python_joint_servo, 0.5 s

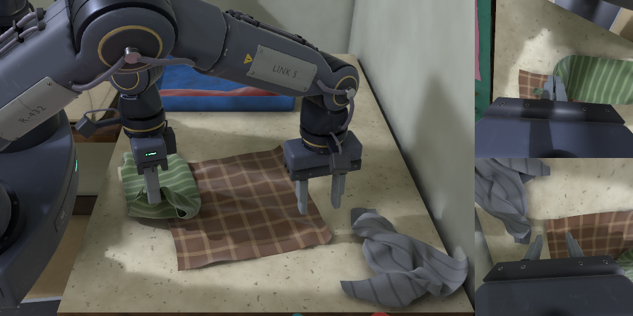R joints -6 56 7 69 -31 59 -68, 601 -123 77, 5 -1 -100, -99 -9 -5, 46. L joints -68 50 -33 113 27 34 31, 329 -69 76, 2 -12 -99, -18 98 -12, 3. Torso joints 489. Base. Camera 398 -712 611, 9 80 -59, 99 -11 0
right.servo_j([-0.104, 0.975, 0.120, 1.209, -0.545, 1.037, -1.195])
right.gripper.move(0.046)
left.servo_j([-1.195, 0.877, -0.575, 1.969, 0.471, 0.588, 0.533])
left.gripper.move(0.003)
torso.move(0.489)
base.move(0.000, 0.000, 0.000)

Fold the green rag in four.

left.servo_j([-1.025, 0.600, -0.524, 2.188, 0.495, 0.464, 0.318])
left.gripper.move(0.004)
